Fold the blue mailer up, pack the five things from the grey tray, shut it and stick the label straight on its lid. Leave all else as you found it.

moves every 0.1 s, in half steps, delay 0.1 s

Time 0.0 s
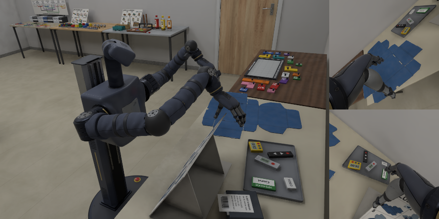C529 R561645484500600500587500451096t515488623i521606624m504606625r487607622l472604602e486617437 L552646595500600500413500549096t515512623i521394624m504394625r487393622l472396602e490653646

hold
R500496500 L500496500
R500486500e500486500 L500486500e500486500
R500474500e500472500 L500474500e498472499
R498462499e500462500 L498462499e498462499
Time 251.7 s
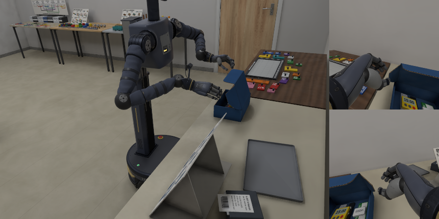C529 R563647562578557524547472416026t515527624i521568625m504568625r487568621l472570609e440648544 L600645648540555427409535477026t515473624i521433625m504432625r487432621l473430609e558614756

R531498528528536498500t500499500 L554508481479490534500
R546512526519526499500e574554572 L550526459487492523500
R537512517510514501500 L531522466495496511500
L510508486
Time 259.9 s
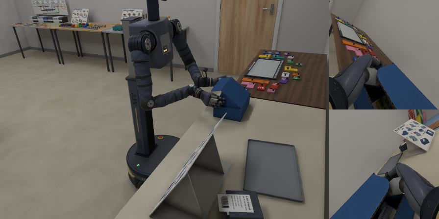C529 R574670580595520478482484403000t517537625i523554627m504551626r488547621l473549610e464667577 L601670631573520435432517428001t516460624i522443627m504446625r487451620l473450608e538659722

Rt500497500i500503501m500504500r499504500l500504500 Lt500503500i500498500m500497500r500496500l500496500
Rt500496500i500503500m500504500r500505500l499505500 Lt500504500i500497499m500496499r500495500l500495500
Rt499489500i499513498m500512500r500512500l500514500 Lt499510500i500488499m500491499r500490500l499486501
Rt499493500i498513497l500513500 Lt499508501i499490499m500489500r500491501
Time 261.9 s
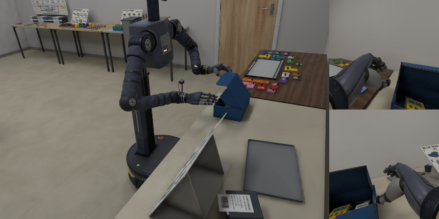C529 R556666575592538510533440427086t515496625i521597626m504598625r488598621l473597606e442649543 L595658648559543432427564476038t515479624i522426626m504426625r487427621l472424610e545637751

R491494474462464516500 L512472514543524482500
R491494474464464516500 L512470514541524483500i500498500l500498500
R495494475466464515500 L514468510540524485500r500499500l500499500
R499496475468464517500 L514464502542524485500
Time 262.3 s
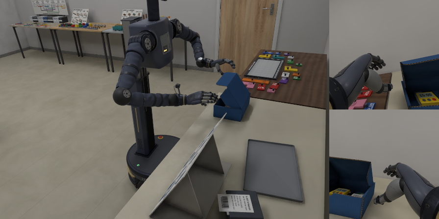C529 R554666569581555522559428463086t515496625i521597626m504598625r488598621l473598606e439628527 L598652651553558438436575516061t515491624i521415626m504416625r487415621l472413609e551617761

R506498475469464520500 L514458496541524489500
R518502474477466522500 L513450479536520498500
R528504475486468527500 L509442463530516505500
R538506478496474528500 L504444453520512510500
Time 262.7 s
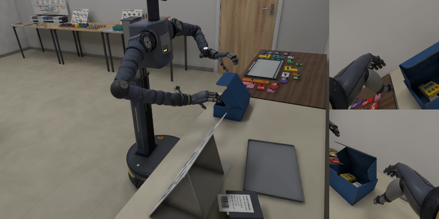C529 R557667564563572529577436493086t515496625i521597626m504598625r488598621l473598606e441618521 L600642647546572448443569546061t515491624i521415626m504416625r487415621l472413609e555607762

R546510485506482529500 L502452452511506514500
R549510490510488528500 L500458452506502516500
R552508488513488527500 L500462450505500518500e549500454
R557512486514488529500 L498462445506498521500
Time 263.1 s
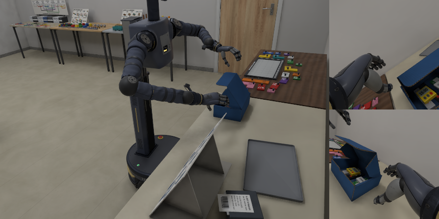C529 R567670561542581541589454500086t515496625i521597626m504598625r488598621l473598606e456613517 L600632637536580452437559551061t515491624i521415626m504416625r487415621l472413609e564607753

R559514484513488533500 L497460441506498521500
R568514481514486536500e611462500 L492470429507498525500
R579518480515484540500e625480517 L484484414509494532500
R583524487517482541500 L476500407513492533500
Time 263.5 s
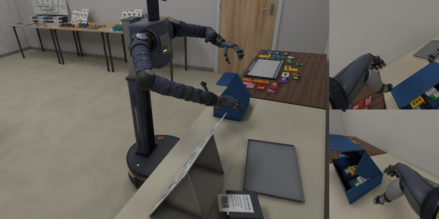C529 R581673558514583554598479506086t515496625i521597626m504598625r488598621l473598606e480607517 L597626621520588458426542552061t515491624i521415626m504416625r487415621l472413609e578608734

R579536503516484538500 L471514408513492533500
R563544525510490528500 L469524409513490533500e535508377
R543554551504496516500 L468528411513490533500e524504380
R522548552 L468530411512490531500e512506384
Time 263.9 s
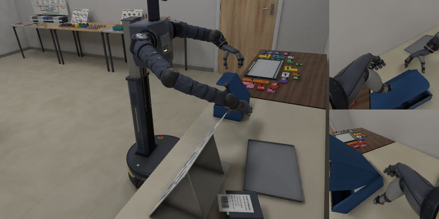C529 R594683564491578562599500514086t515496625i521597626m504598625r488598621l473598606e503612529 L590631601499595468415516550061t515491624i521415626m504416625r487415621l472413609e586610706

R508526528 L467532409511490533500e501508385
L472524425511492526500
R499500498 L486512462505496512500
hold
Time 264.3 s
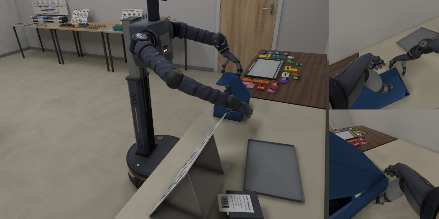C529 R595686567492578562599500514086t515496625i521597626m504598625r488598621l473598606e505614531 L584636586483595474411497546061t515491624i521415626m504416625r487415621l472413609e586611688

R499498504
hold
L500500500500500500500
L499500498
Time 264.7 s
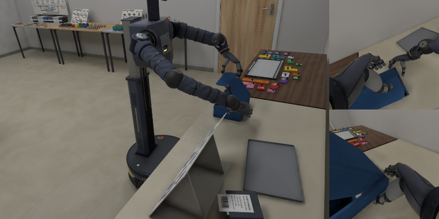C529 R595686568492578562599500514086t515496625i521597626m504598625r488598621l473598606e504614531 L585636587483595474411497545061t515491624i521415626m504416625r487415621l472413609e586611688

R499502498
hold
R500500500
hold
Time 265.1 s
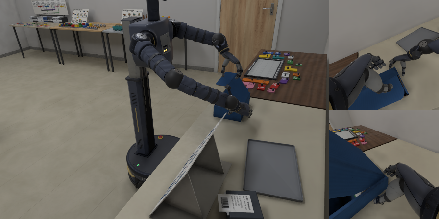C529 R595686567492578562599500514086t515496625i521597626m504598625r488598621l473598606e504614531 L584636587483595474411497545061t515491624i521415626m504416625r487415621l472413609e586611688

hold
R498500508 L489516507
R495500517 L477534514
R494498521 L473542515
R494498519 L475542515
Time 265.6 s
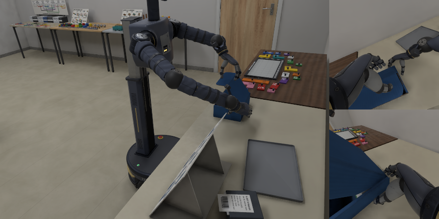C529 R594686569492578562599500514086t515496625i521597626m504598625r488598621l473598606e504614531 L582640588483595474411497545061t515491624i521415626m504416625r487415621l472413609e585614689

R497500511 L473544515497500491500
L468548516489500480500
L465548519484500468500
L465546521480500461500e479544529
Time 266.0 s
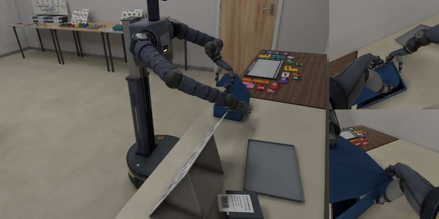C529 R594686571492578562599500513086t515496625i521598626m504598625r488598621l473598606e504614530 L576650591491595470411505545061t515491624i521415626m504415625r487414621l472413609e582621693

L470544516479500460500e475544526
L476542511480500461500e473546521
Ri501499499 L483538507480500463500e472544517
L493534504481500465500e475538515
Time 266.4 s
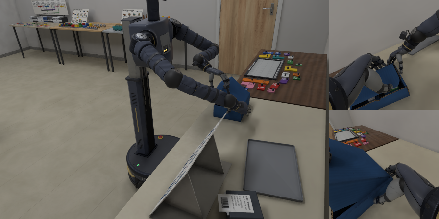C529 R593686571492578562599500513086t515496625i521598626m504598625r488598621l473598606e504614530 L571659594521587455419541542062t515491624i521415626m504415625r487414621l472413609e576633700

L502530501487500475500e481526509
L510526495494500486500t499500500e489514503
Ri500499501 L519522491501500498500m501500500r500501500e499502498
L525516487504500507500t499499500e506492495
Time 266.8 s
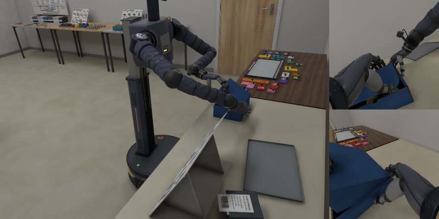C529 R593686572492578562599500513086t515496625i521598624m504598625r488598621l473598606e504614530 L571665594534578448427557538062t515492624i521415626m504415625r487414621l472413609e573636701

L529512488506500514500e511486493
L527512487509500519500m500501500
L527510487512500522500
L524508489512500522500
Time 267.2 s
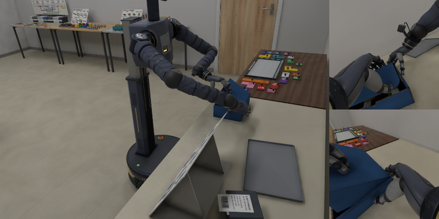C529 R593686572492578562599500513086t515496625i521598625m504598625r488598621l473598606e504614530 L576667591524585453421545541064t515493624i521415626m505414625r487414621l472413609e576633699

L522508490511500520500m499501500l500502500
L517508493508500515500t500492500i500503500l500505500
Ri500498501 L509506497t501489500m499502500
L504504499i500503500m500502500r500501500
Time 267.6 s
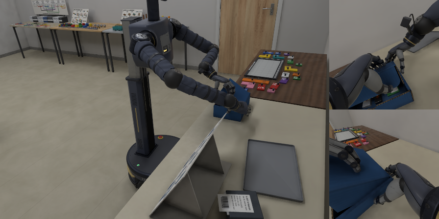C529 R593686571492578562599500513086t515496625i521598625m504598625r488598621l473598606e504614530 L580669589513590459416532544064t515494624i521417626m504414625r488414621l473417609e578630698

Lt500491500i500502500m500503500l500501500
Lt500492500i500503500l500501500
Lt500494500i500502500m500503500
Ll500501500
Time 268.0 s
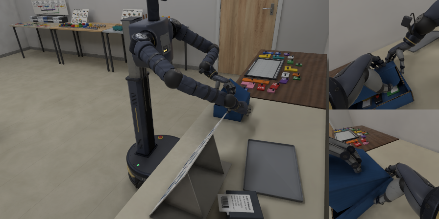C529 R593686571492578562599500513086t515496625i521598626m504598625r488598621l473598606e504614530 L580669589513590459416532544060t515491624i521418626m504415625r488414621l473418609e578630698

Lt500496500i500501500m500502500
Ri501498500 L498510501497498495500t500497500i500499500
L493518502495498490500t500498500
L493524504493500488500e488518505
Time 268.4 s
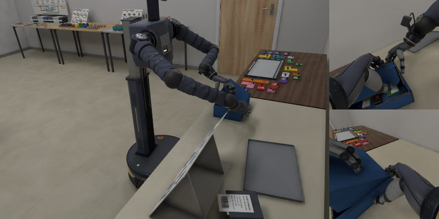C529 R593686571492578562599500513086t515496625i521598625m504598625r488598621l473598606e504614530 L580670590517589457417537542061t515492624i521417626m504415625r488414621l473419609e576632698

L493526504492500485500e486518506
Ri500497500 L493526504492500485500t500498500m500501500
L493524504493500488500
L493514504501500504500
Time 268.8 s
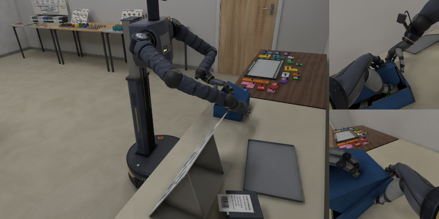C529 R593686572492578562599500513086t515496625i521597625m504598625r488598621l473598606e504614530 L578674590527584452422548540062t515493624i521417626m505414625r488414621l473419609e573636699

L490504505510500522500t500496500m500502500
L485496508516500532500t500493500i500502500m500504500l500499500
L480492511516500532500t500490500i500503500m500507500e517476493
Ri500501500 L476492511513500527500m499507500r500501500
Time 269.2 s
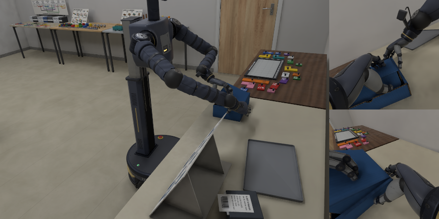C529 R593686572492578562599500514085t515496625i521595625m504598625r488598621l473598606e504614530 L575673592510591460415529544062t515492624i521418626m505411625r488411621l473418609e576633699

L476498511513500521500
Ri500502500 L483508509507500512500r500501500
L488516505t500507500i500496500m500502500r500502500l500495500
L491522503501500502500t500507500
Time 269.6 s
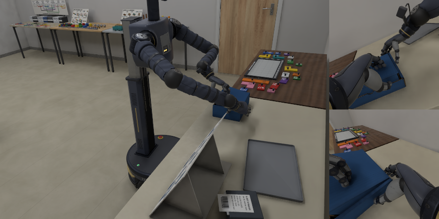C529 R593686572492578562599500514086t515496625i521597625m504598625r488598621l473598606e504614530 L571674594502593464413519545054t515485624i521419626m504414625r488413621l473416609e576632699

L493516502m500502500l500497500
Lr500502500l500499500
L498504501m500503500
L500500500500500500500r500503501
hold
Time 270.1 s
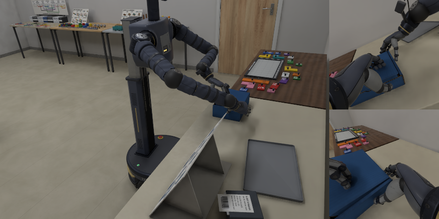C529 R593686571492578562599500514086t515496625i521597625m504598625r488598621l473598606e504614530 L571676594501594465413518545061t515491624i521416626m504414626r488413621l473412609e576633699

Lm499503499r499503500
Lm499501500
Lm500499500r499503500
L500502500
R501500502 L496514501499500502500m500498500
R501500504 L493528502m500499500
L493530502r500503500
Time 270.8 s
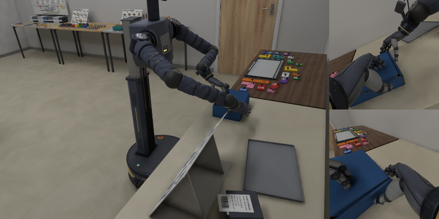C529 R594686572492578562599500514086t515496625i521597625m504598625r488598621l473598606e504614530 L570677594501594465413518545061t515491624i521416626m504415625r487414622l473412609e575634699

L498524501
L498518501
Lr500503501
R502502499 L498516499502500507500r500504501
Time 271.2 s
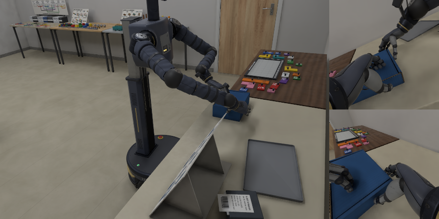C529 R593686572492578561599500514086t515496625i521597625m504598625r488598621l473598606e504614530 L570680595503593464413520545061t515491624i521416626m504415625r488414621l473412609e574635699

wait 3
Lr499505501
hold
R504500499
hold
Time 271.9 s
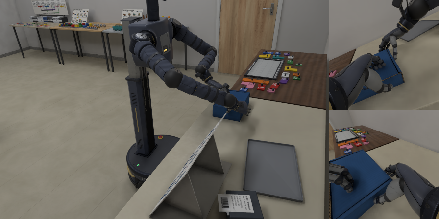C529 R593686572492578561599500514086t515496625i521597625m504598625r488598621l473598606e504614531 L570680594503593464413520545061t515491624i521416626m504415625r488414621l473412609e574635699

R502502501 Lm500501500
hold
Lr499506502
R500498494 L498510501
R491482466t500500499 L498478506500500508500e509486505
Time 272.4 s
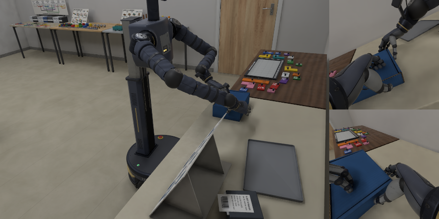C529 R594686572492578561599500514086t515496625i521597625m504598625r488598621l473598606e504614531 L570679594503593464413520545061t515491624i521416626m504415625r488414621l473412609e574635699

R479464439499504496500t500503499i500495500m500495500r500495500l499505498 L497448516497498510500t500496500i500504500m500504500r500507500l500504500e516474515
R458452437493506481500t500511500i500488500m500487501r500487500l500499501 L496442543491494516500t500488500i500511500m500512500r501510499l500512500e511476547
R439450454486508469500t500513500i500488500m500487500r500487500 L489462572489490524500t500488500i500512500m500512500r501506499e500484584
R432456475485508460500t500513500i500488500m500488500r500487500l500493503 L486478588486488527500t500489500i500511500m500510500r500506499l500510500e487486605
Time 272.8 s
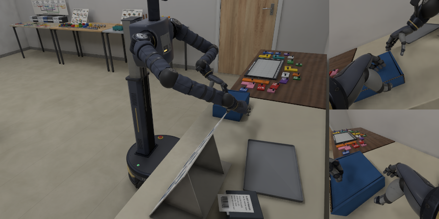C529 R589680562498580560599494511077t515500624i521592625m504592625r488592621l472600605e495610524 L569671599497593462411514542052t515487624i521420626m504420625r487422622l473418610e576631704

R434466491484508456500t500511500i500488500m500488500r500488500l500491503 L488488590483488528500t500497500m500505500r500505500l500504500e477482612
R439472494482508455500t500511500i500488500m500488500r500488500l500492503 L488494588485488529500t500497500l500503500e470476612
R441474495482508455500t500510500i500488500m500488500r500488500l500488501 L489494584486488527500i500502500e467468609
R447478495486508462500t500509500i500495500m500495500r500495500l500486501 L490494574487490523500i500500499l500501500
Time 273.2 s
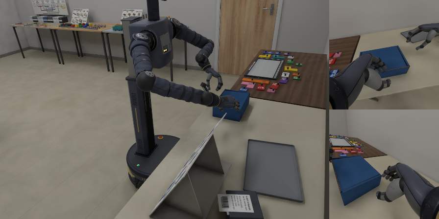C529 R575670558532583546591460508041t515518624i521574625m504574625r488574621l472589609e463613517 L566667620481584450405497532032t515477625i521431626m504430625r488429622l473427609e570626734

R456482495488506469500t500508500i500495500m500495500r500495500 L490496562490492520500t500499500
R463484497490506472500t500504499i500496499l500489500e422552529 L492496554490492518500i500499500
R463488497490506472500t500501500i500497500l500498500e424556538 L497498539494494513500
R461486497488506469500t500506498i500496499m500498499l500495500e425560548 L499500518
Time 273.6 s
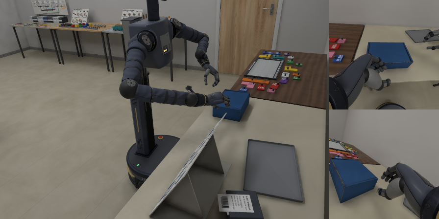C529 R566665557553577536580441508026t515526624i521567625m504568625r488568621l472573610e445623522 L563666633473576441404486526031t515476625i521431625m504431625r488430622l473428609e564619748

R459486496488506469500t501517496i499492498m501496499e426562557
R456486495488506465500t500502500i500499500m500499500e424568573
R447482495485508458500t500505499i500497500m500498500e420578599
R452486492488508465500t499491503i500505502m500502501e435564591 L500500500
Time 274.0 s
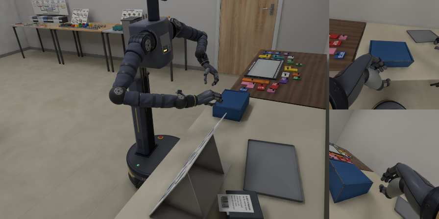C529 R557661556572564526563423513015t516534622i521563624m504565625r488567621l472570610e428637538 L563666634472576441405485526031t515476625i521431625m504431625r488430622l473428609e563618749

R473496494i500504501e470532552
R495502496499502496500e493512517
Rt500497500
hold
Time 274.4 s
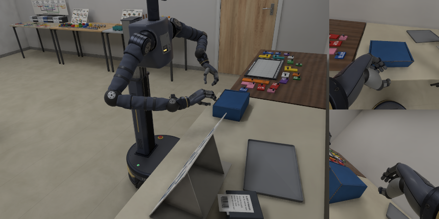C529 R553659555580556521554417515024t515528625i521567626m504567625r488567621l472570610e424641544 L563666634472576441405485526031t515476625i521431625m504431625r488430622l473428609e564618749

hold
hold
hold
R498502501 L500500500
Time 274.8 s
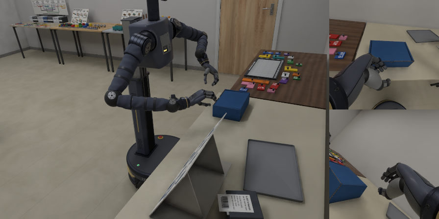C529 R553659554580556521554417514025t515527624i521567626m504567625r488567621l472570610e424641544 L563666634472576441405485526031t515476625i521431625m504431625r488430622l473428609e564618749

hold
hold
hold
hold
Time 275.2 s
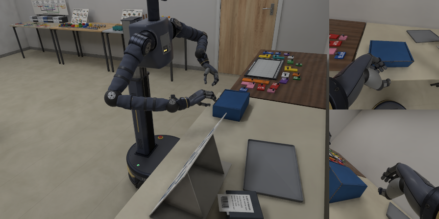C529 R552659555580556521554417514025t515527624i521567626m504567625r488567621l472570610e424641544 L563666634472576441405485526031t515476625i521431625m504431625r488430622l473428609e564618749

hold
Le488514505
Le472532508
Le467540507
Le465542506
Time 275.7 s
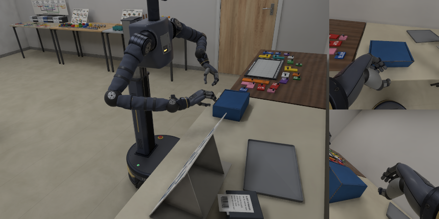C529 R552659555580556521554417514025t515527624i521567626m504567625r488567621l472570610e424641544 L563666634472576441405485526031t515476625i521431625m504431625r488430622l473428609e559624750

Le459546504
Le456548501
Le454548499
Le451552496
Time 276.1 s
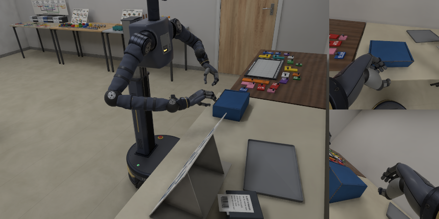C529 R552659555580556521554417514025t515527624i521567626m504567625r488567621l472570610e424641544 L563666634472576441405485526031t515476625i521431625m504431625r488430622l473428609e550634750

Le445554490
Le442554485
Le437556479
R500500500 Le433558474
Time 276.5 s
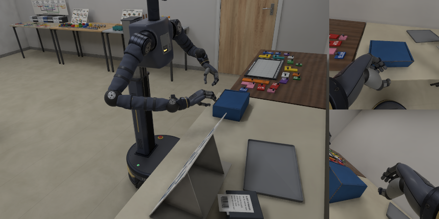C529 R552659555580556521554417514025t515527624i521567626m504567625r488567621l472570610e424641544 L563666634472576441405485526031t515476625i521431625m504431625r488430622l473428609e541642748

Le431556467
Le427554457
L500500500500500500500e428548453
Le455530468
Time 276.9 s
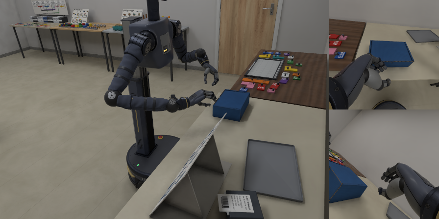C529 R552659555580556521554417514025t515527624i521567626m504567625r488567621l472570610e424641544 L563666634472576441405485526031t515476625i521431625m504431625r488430622l473428609e526654740

hold
L500500500
hold
hold
